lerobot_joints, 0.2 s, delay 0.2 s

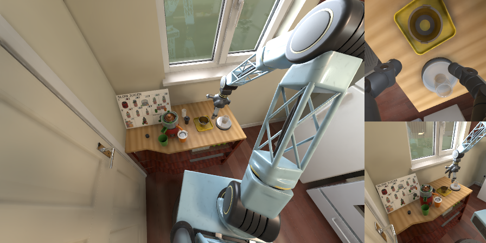R joints 12 33 20 112 -10 35 22, 671 75 200, 3 10 -99, 99 -16 2, 76, tips 0 -51 176, 30 125 157, 0 49 178, -30 124 157. Torso joints 537. Camera 13 216 920, 59 10 -80, 17 -99 0
{"j1.pos": 11.8, "j2.pos": 32.9, "j3.pos": 20.4, "j4.pos": 112.3, "j5.pos": -9.6, "j6.pos": 34.5, "j7.pos": 22.2, "grip.pos": 50, "thumb_x.pos": 0.0, "thumb_y.pos": -50.7, "thumb_z.pos": 176.0, "index_x.pos": 30.3, "index_y.pos": 124.6, "index_z.pos": 157.0, "middle_x.pos": 0.0, "middle_y.pos": 48.6, "middle_z.pos": 178.1, "ring_x.pos": -30.3, "ring_y.pos": 124.5, "ring_z.pos": 157.1, "t1.pos": 537.2}

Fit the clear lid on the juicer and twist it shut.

{"j1.pos": 15.2, "j2.pos": 38.5, "j3.pos": 17.1, "j4.pos": 106.6, "j5.pos": -14.8, "j6.pos": 36.8, "j7.pos": 13.8, "grip.pos": 50, "thumb_x.pos": 0.0, "thumb_y.pos": -51.7, "thumb_z.pos": 176.0, "index_x.pos": 30.3, "index_y.pos": 124.3, "index_z.pos": 157.7, "middle_x.pos": 0.0, "middle_y.pos": 49.0, "middle_z.pos": 178.1, "ring_x.pos": -30.3, "ring_y.pos": 124.2, "ring_z.pos": 157.2, "t1.pos": 537.2}
